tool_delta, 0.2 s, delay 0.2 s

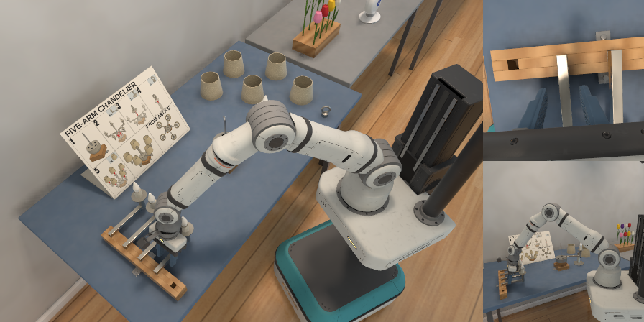R -253 1091 467, -17 96 -22, -80 0 60, 42. Base. Camera 1157, -2 79 61, 100 2 0

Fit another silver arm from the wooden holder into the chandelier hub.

R494501519500500500462 B500500500
